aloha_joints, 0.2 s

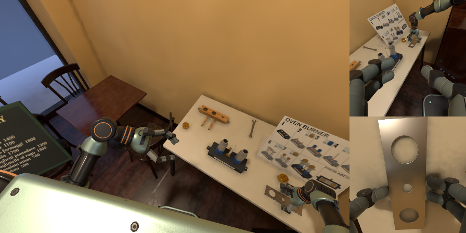R joints 2 33 53 39 -61 -1, 351 -531 7, 0 0 -100, 93 -36 0, 54, tips 0 -36 133, 12 35 134, -12 35 134. L joints -14 21 136 77 -84 30, 334 71 401, 11 -88 -46, -99 -7 -11, 42, tips 0 30 146, 12 -29 147, -12 -29 147. Torso joints 930. Base. Head 12 53. Camera 125 15 884, 59 13 -80, 22 -98 0
[-0.249, 0.362, 2.377, 1.350, -1.473, 0.518, 0.33, 0.000, 0.030, 0.146, 0.012, -0.029, 0.147, -0.012, -0.029, 0.147, 0.034, 0.580, 0.925, 0.675, -1.072, -0.016, 0.43, 0.000, -0.036, 0.133, 0.012, 0.035, 0.134, -0.012, 0.035, 0.134, 0.930, 0.000, 0.000, 0.000, 0.218, 0.925]

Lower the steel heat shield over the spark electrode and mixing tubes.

[-0.249, 0.362, 2.378, 1.349, -1.473, 0.518, 0.33, 0.000, 0.030, 0.145, 0.012, -0.029, 0.147, -0.012, -0.029, 0.147, 0.046, 0.573, 0.899, 0.670, -1.059, -0.028, 0.43, 0.000, -0.036, 0.134, 0.012, 0.035, 0.134, -0.012, 0.035, 0.134, 0.930, 0.000, 0.000, 0.001, 0.217, 0.925]
